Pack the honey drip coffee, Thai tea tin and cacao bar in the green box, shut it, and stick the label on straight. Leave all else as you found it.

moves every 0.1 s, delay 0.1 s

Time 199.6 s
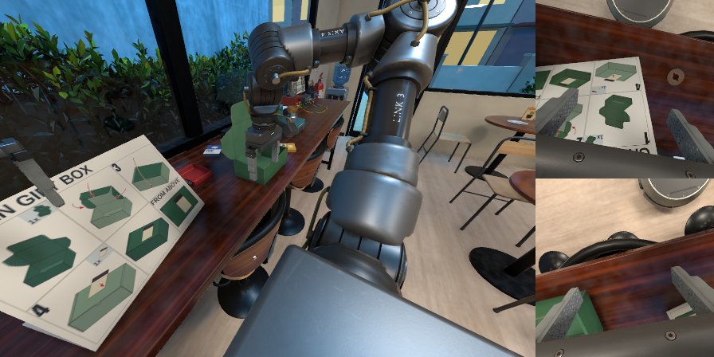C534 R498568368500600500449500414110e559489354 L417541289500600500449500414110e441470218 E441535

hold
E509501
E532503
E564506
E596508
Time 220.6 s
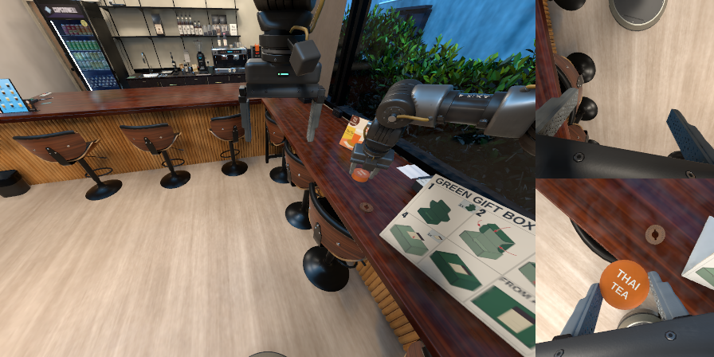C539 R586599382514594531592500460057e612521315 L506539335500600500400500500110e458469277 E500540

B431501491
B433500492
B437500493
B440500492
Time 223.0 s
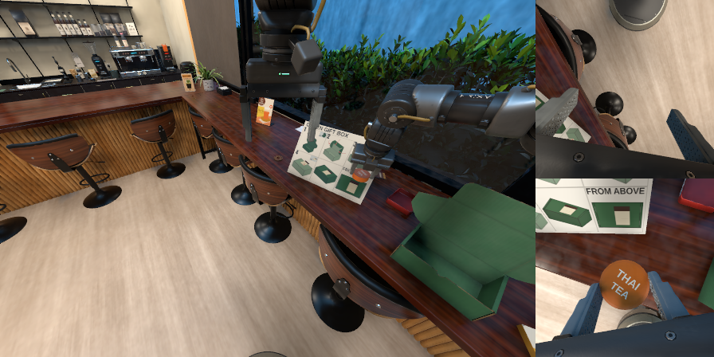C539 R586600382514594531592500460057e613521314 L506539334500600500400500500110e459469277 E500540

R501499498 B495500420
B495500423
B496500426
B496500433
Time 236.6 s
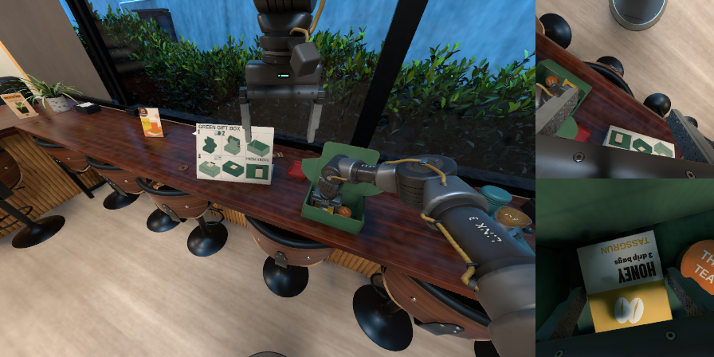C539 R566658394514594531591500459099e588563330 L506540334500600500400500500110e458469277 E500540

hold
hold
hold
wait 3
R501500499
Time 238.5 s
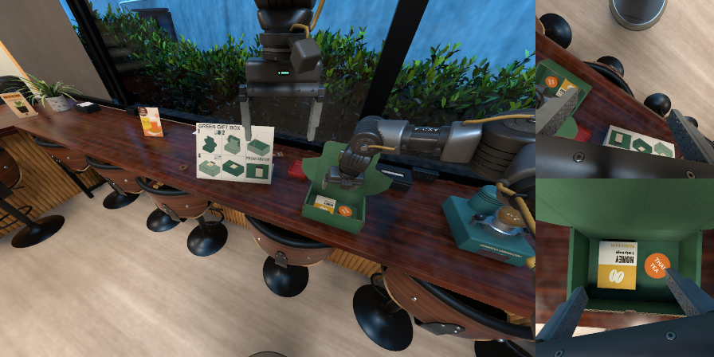C539 R571617384507592539599496490096e608536322 L506539334500600500400500500110e459468277 E500540

R536454483506466494500
R539456484507467493500
R539457485507467494500
R540457486507468494500e540492449
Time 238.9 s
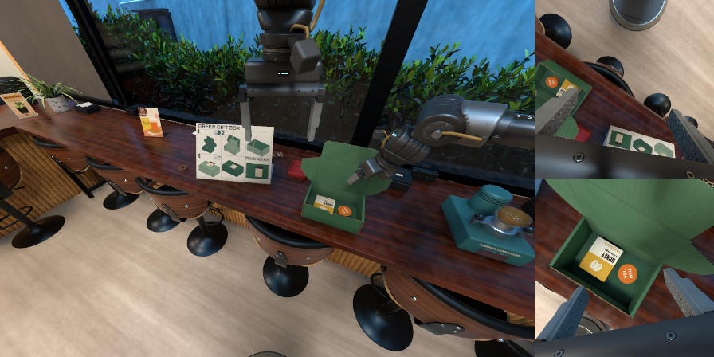C539 R585599378496588547594487533093e630527303 L506539334500600500400500500110e458468277 E500540

R539457487508470494500e532495453
R539455487509470494500
R536455488509471494500
R531456490509475495500
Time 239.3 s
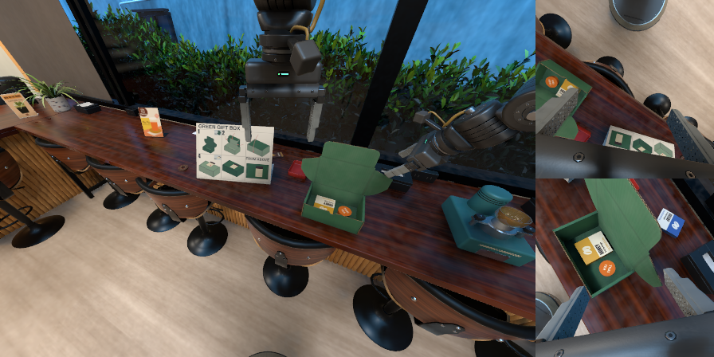C539 R604578371478582552563471572093e646526282 L506539334500600500400500500110e458468277 E500540

R523463492507480496500
R512478495504488497500
R502492499
hold
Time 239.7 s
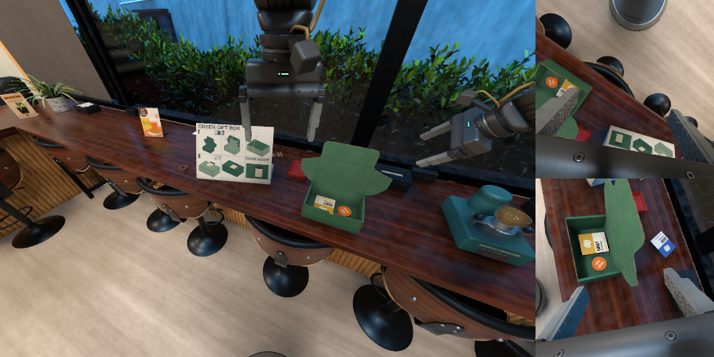C539 R612565368469579553543462582093e650525273 L506539334500600500400500500110e458468277 E500540

hold
hold
B504500508
B511500523
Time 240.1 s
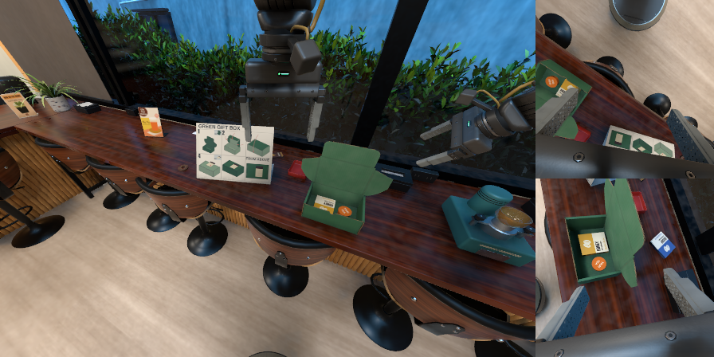C539 R612565368469579553543462582093e650525273 L506539334500600500400500500110e458468277 E500540

R498501503 B519501541
L495502507 B525501554
R494502509 B529502561
B532502567
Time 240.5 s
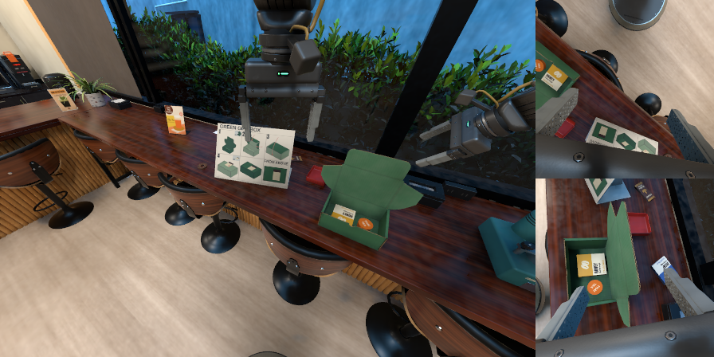C539 R612565368469579553543462582093e650525269 L506539335500600500400500500110e459468277 E500540

B531502566
B529502561
B525501553
B519501540
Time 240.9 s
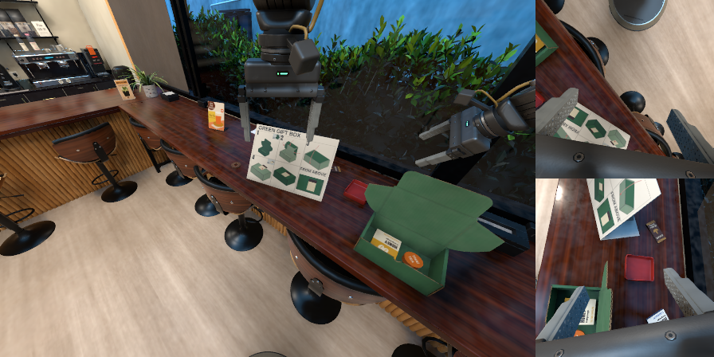C539 R612566368469579553543462582093e651525269 L506539334500600500400500500110e459468276 E500540

B512501525
R502499497 B506500510
R504499495 L503499496 B508500504
B518500507
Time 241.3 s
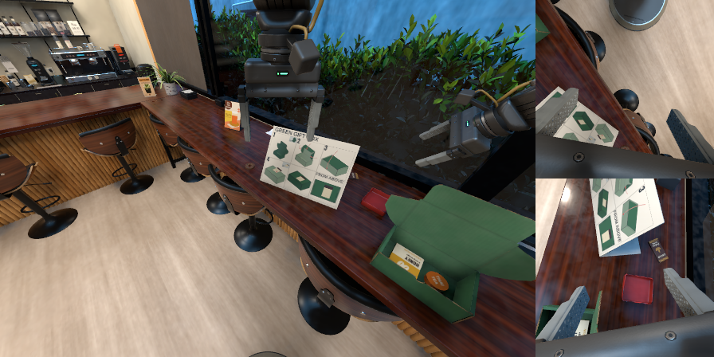C539 R612566368469579553543462582093e650525272 L506539334500600499400500500110e459468276 E500540

B531501513
B542501517
B551501520
R496504510 B558501523
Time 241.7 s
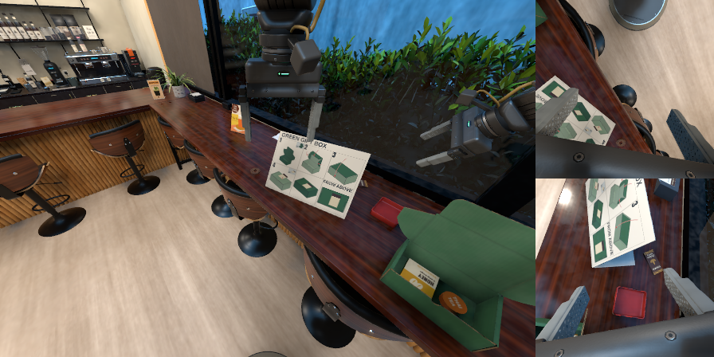C539 R612565368469579554543461582093e650525271 L506539335500600501400500500110e458469276 E500540

L499500502 B563502526
B565502527
B563502525
R499498498 B561502525
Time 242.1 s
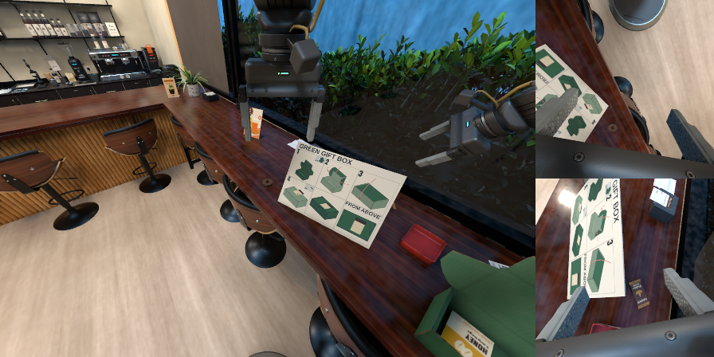C539 R612566368469579553543462582093e649525273 L506539335500600500400500500110e458468276 E500540

B556501523
B550501520
B542501518
R501498495 B530501513
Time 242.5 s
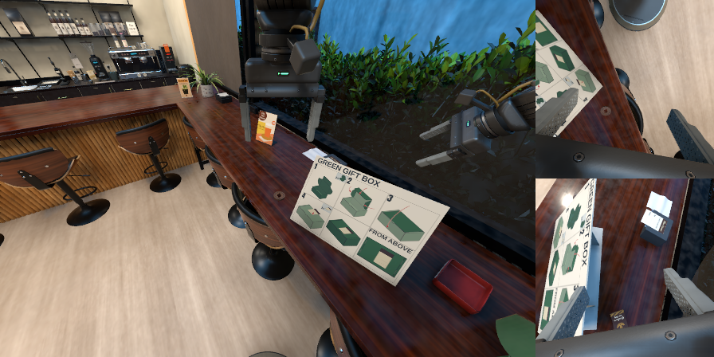C539 R612566368469579553543462582093e650525269 L506539334500600499400500500110e459468274 E500540

L500498493 B519500507
hold
hold
R500498495
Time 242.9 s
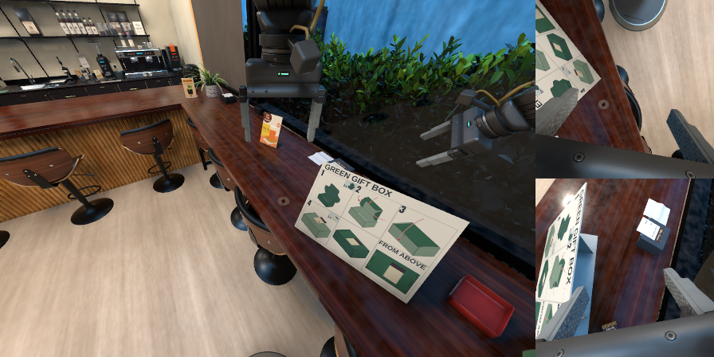C539 R612566368469579553543462582093e650525273 L506539334500600499400500500110e458468276 E500540

hold
hold
hold
hold
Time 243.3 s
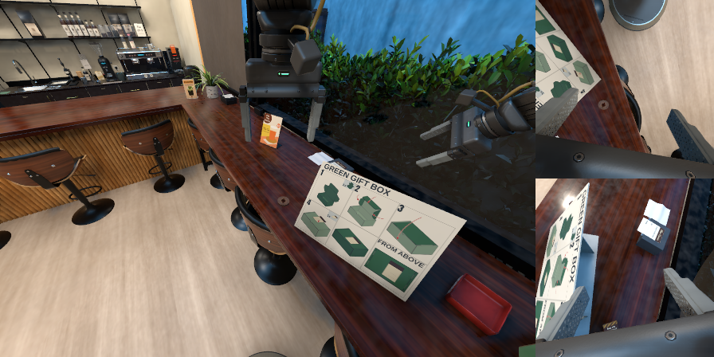C539 R612565368469579553543462582093e650525273 L506539334500600500400500500110e458468277 E500540

hold
hold
R513518493497500500500
R526537491494499500500
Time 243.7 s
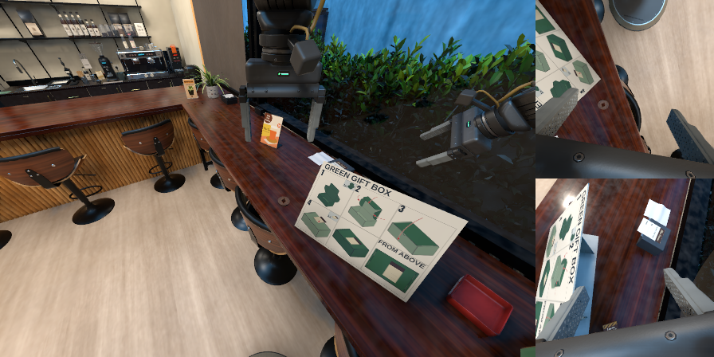C539 R613566368469579553543462582093e650525274 L506539335500600500400500500110e458469277 E500540

R533546492492499500500
R534545494491499499500
R534544493490499499500
R532543491490499500500
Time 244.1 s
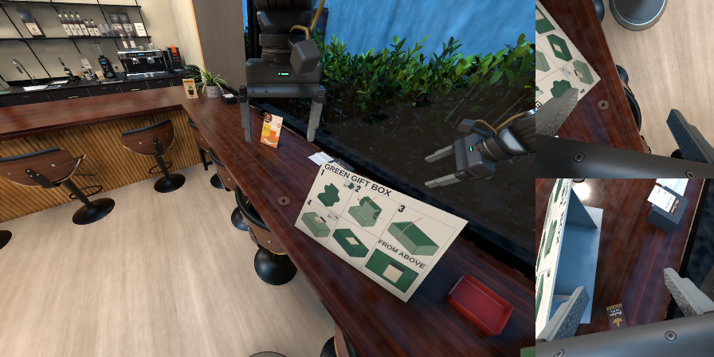C539 R627586364469585542541473587093e651531273 L506539334500600500400500500110e458468277 E500540

R530543490490500500500
R530544489491500499500
R529544489492500499500e495508514
R529546489492500499500e495510514
